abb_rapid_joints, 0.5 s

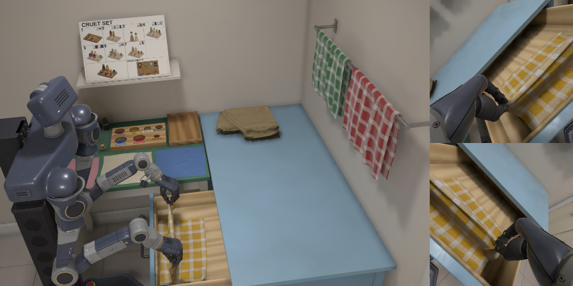R joints -29 -12 24 119 8 -74 -5, 383 -170 774, -4 -1 -100, 98 20 -4, 0, tips 16 42 124, 23 51 126, 8 51 127, -13 47 122, -28 49 110. L joints 68 -20 -61 120 -2 -77 -26, 391 150 788, -3 0 -100, -98 22 3, 0, tips 15 -37 124, 21 -50 125, 8 -48 125, -12 -47 122, -28 -49 109. Torso joints 542. Base. Camera 464 -1348 2117, 8 82 -57, 99 -12 -4
T_ROB_R: MoveAbsJ [-29.0,-11.8,24.1,119.3,7.9,-73.9,-4.7], vmax, fine, tool0;
T_ROB_R: g_MoveTo 0.0;
T_ROB_R: Set_thumb [15.9,42.0,124.2];
T_ROB_R: Set_index [23.0,50.5,125.8];
T_ROB_R: Set_middle [8.1,50.7,126.8];
T_ROB_R: Set_ring [-12.6,46.8,121.9];
T_ROB_R: Set_little [-27.5,49.0,109.6];
T_ROB_L: MoveAbsJ [67.7,-19.6,-61.0,119.7,-2.4,-77.5,-25.8], vmax, fine, tool0;
T_ROB_L: g_MoveTo 0.0;
T_ROB_L: Set_thumb [15.1,-36.6,124.0];
T_ROB_L: Set_index [21.0,-49.6,125.4];
T_ROB_L: Set_middle [7.6,-47.8,124.6];
T_ROB_L: Set_ring [-12.4,-46.6,121.9];
T_ROB_L: Set_little [-27.6,-49.3,108.7];
Set_torso [542.4];
Set_base [0.0,0.0,0.0];

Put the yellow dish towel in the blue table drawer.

T_ROB_R: MoveAbsJ [-28.4,-4.4,24.8,109.8,4.4,-72.7,-4.1], vmax, fine, tool0;
T_ROB_R: Set_thumb [19.9,78.4,103.6];
T_ROB_R: Set_index [17.9,27.3,114.0];
T_ROB_R: Set_middle [4.7,37.9,119.7];
T_ROB_R: Set_little [-27.9,49.8,109.6];
T_ROB_L: MoveAbsJ [74.7,-7.8,-75.6,109.5,-0.9,-73.4,-11.9], vmax, fine, tool0;
T_ROB_L: Set_thumb [20.0,-73.1,104.8];
T_ROB_L: Set_index [18.6,-27.2,114.5];
T_ROB_L: Set_middle [5.2,-38.7,119.5];
T_ROB_L: Set_little [-27.9,-50.1,108.7];
